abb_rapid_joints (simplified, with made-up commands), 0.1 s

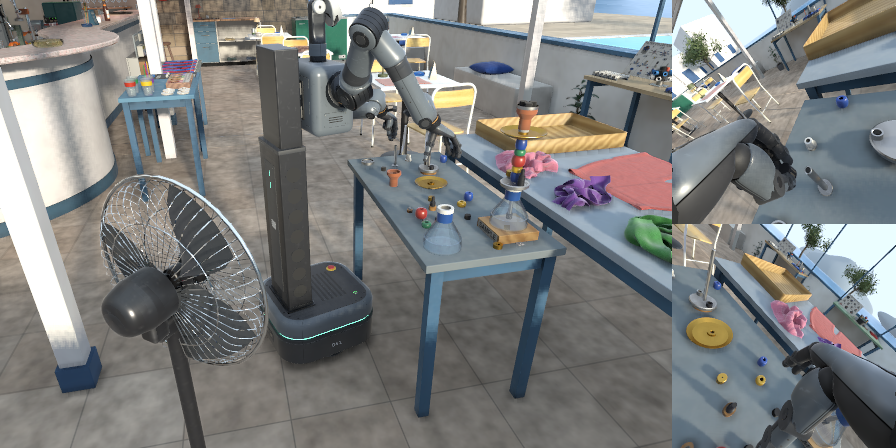R joints 26 147 -73 144 -33 -2 144, 353 -362 933, 0 0 -100, 100 0 0, 96, tips 17 -13 122, 29 106 123, 6 107 125, -18 107 121. L joints 17 42 -42 125 6 -96 87, 509 175 845, 4 -8 -100, -85 -52 0, 10, tips 16 -35 123, 25 -62 125, 6 -61 124, -14 -43 56. Torso joints 620. Base. Camera -741 -1641 1492, 41 79 -45, 88 -47 -1
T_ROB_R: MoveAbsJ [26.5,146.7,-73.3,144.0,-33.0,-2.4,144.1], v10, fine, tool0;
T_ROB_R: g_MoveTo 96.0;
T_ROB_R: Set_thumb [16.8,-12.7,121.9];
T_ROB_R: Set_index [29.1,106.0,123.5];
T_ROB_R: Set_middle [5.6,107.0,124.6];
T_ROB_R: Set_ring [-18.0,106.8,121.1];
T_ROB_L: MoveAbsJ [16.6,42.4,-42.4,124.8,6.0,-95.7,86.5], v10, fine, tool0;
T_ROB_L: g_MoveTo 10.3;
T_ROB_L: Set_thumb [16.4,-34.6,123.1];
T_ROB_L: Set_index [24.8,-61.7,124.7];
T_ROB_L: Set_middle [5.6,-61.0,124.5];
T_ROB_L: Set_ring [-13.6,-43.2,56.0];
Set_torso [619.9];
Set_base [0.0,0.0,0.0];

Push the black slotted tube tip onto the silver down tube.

T_ROB_R: MoveAbsJ [26.4,146.6,-73.3,143.9,-33.0,-2.3,144.1], v10, fine, tool0;
T_ROB_L: MoveAbsJ [18.8,40.8,-46.0,121.8,2.1,-95.3,87.4], v150, fine, tool0;
T_ROB_L: g_MoveTo 0.0;
T_ROB_L: Set_thumb [23.4,-71.6,104.1];
T_ROB_L: Set_index [22.8,-38.7,114.7];
T_ROB_L: Set_middle [5.6,-40.0,112.5];
T_ROB_L: Set_ring [-13.3,-42.4,56.3];
